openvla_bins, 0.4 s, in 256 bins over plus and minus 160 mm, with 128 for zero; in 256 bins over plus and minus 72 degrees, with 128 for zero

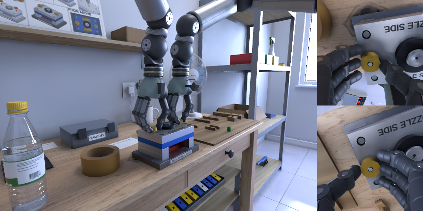R 72 45 652, -3 99 13, -85 4 -52, 25, tips 0 -22 145, 23 19 147, 0 21 147, -23 19 147. L -19 61 557, -3 99 13, 85 -5 52, 25, tips 0 22 145, 23 -19 147, 0 -21 147, -23 -19 147. Base. Camera 1017, -2 -99 -15

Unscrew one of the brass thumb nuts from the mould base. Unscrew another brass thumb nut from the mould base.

129 127 131 127 81 121 16 128 146 120 128 118 125 128 118 124 128 118 125 129 128 131 126 82 120 15 128 110 120 128 138 125 128 138 124 128 138 125 128 128 128
